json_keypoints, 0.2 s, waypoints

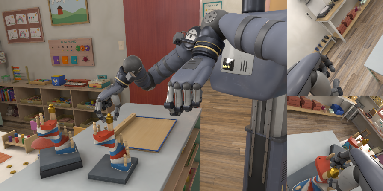R 479 -287 234, 0 0 -100, 92 -39 0, 26, tips 14 26 125, 24 67 125, 7 66 125, -10 43 56, -22 42 51. L 453 115 353, 0 0 -100, -98 -18 0, 9, tips 18 -30 106, 18 -64 107, 7 -44 74, -10 -40 66, -22 -39 59. Base. Camera 782 494 541, -49 -83 -26, -85 52 -5
{"right": {"points": [478.4, -286.3, 353.5, 457.8, -277.9, 233.4, 499.9, -295.5, 233.6], "thumb": [14.1, 26.0, 124.7], "index": [24.5, 67.1, 125.3], "middle": [6.5, 66.1, 125.3], "ring": [-10.1, 42.6, 56.0], "little": [-22.3, 42.0, 51.2]}, "left": {"points": [453.3, 115.5, 473.1, 439.1, 112.3, 353.1, 467.7, 117.6, 353.1], "thumb": [17.7, -29.6, 106.2], "index": [17.6, -63.9, 107.5], "middle": [6.5, -43.6, 73.8], "ring": [-10.0, -40.4, 65.8], "little": [-21.8, -39.4, 59.1]}, "base": [0.0, 0.0, 0.000]}

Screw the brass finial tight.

{"right": {"points": [478.9, -286.6, 353.6, 451.8, -287.0, 233.7, 504.9, -287.2, 233.5], "thumb": [14.6, 22.4, 124.6], "index": [24.5, 70.7, 125.3], "middle": [6.5, 71.0, 125.3], "ring": [-10.1, 41.5, 58.9], "little": [-21.3, 40.0, 55.1]}, "left": {"points": [452.7, 115.0, 473.5, 438.3, 111.8, 353.5, 467.3, 117.2, 353.5], "thumb": [17.7, -29.3, 106.3], "index": [17.6, -63.9, 107.3], "middle": [6.5, -43.7, 73.6], "ring": [-10.0, -40.5, 65.6], "little": [-21.4, -39.9, 58.8]}, "base": [-0.1, 0.0, -0.001]}
